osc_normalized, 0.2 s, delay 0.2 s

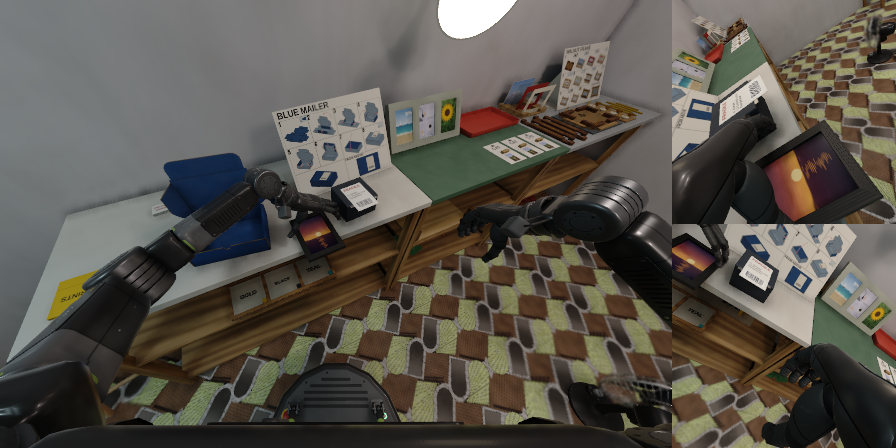R 382 -321 971, -7 -2 -100, 96 26 -7, 60, tips 15 9 125, 21 84 125, 4 84 125, -13 85 121, -28 87 109. L 522 61 860, -8 -7 -99, -45 89 -2, 96, tips 15 32 111, 21 -125 112, 4 -125 113, -12 -125 109, -29 -119 91. Base. Head 0 48. Camera 85 -2 1394, 65 0 -76, 0 -100 0

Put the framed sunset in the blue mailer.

[0.000, 0.000, 0.000, 0.000, 0.000, 0.000, -0.25, 0.000, 0.000, 0.000, 0.000, 0.000, 0.000, 0.000, 0.000, 0.000, 0.000, 0.000, 0.000, 0.000, 0.000, 0.000, 0.002, 0.002, -0.050, 0.000, 0.000, 0.000, -1.00, 0.000, -0.023, 0.016, 0.000, 0.010, 0.007, 0.000, 0.008, 0.002, 0.000, 0.000, 0.000, 0.000, 0.000, 0.000, 0.000, 0.000, 0.000, 0.000, 0.000]
